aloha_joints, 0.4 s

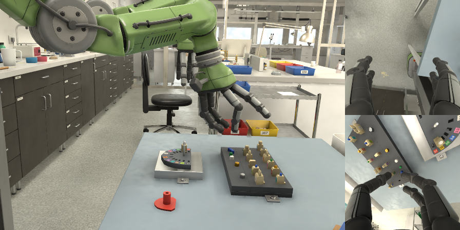R joints -30 -12 51 62 136 106 36, 506 -5 90, 29 -5 -96, -73 63 -25, 19, tips 18 -31 147, 18 5 144, -18 8 146, -18 -99 132. L joints 20 -19 68 61 55 -141 125, 453 333 157, 0 0 -100, 0 -100 0, 126, tips 18 74 147, 18 -74 147, -18 -74 147, -18 74 147. Torso joints 848. Base. Camera 307 -755 298, 9 97 -24, 100 -9 2
[0.347, -0.331, 1.181, 1.064, 0.958, -2.466, 2.182, 1.00, 0.018, 0.074, 0.147, 0.018, -0.074, 0.147, -0.018, -0.074, 0.147, -0.018, 0.074, 0.147, -0.524, -0.202, 0.882, 1.075, 2.373, 1.843, 0.622, 0.15, 0.018, -0.031, 0.147, 0.018, 0.005, 0.144, -0.018, 0.008, 0.146, -0.018, -0.099, 0.132, 0.848, 0.000, 0.000, 0.000]

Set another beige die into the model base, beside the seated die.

[0.347, -0.332, 1.182, 1.064, 0.958, -2.466, 2.182, 1.00, 0.018, 0.074, 0.147, 0.018, -0.074, 0.147, -0.018, -0.074, 0.147, -0.018, 0.074, 0.147, -0.418, -0.131, 0.856, 1.012, 2.559, 1.753, 0.256, 0.15, 0.018, -0.031, 0.146, 0.018, 0.004, 0.145, -0.018, 0.008, 0.146, -0.018, -0.099, 0.132, 0.847, 0.000, 0.000, 0.000]
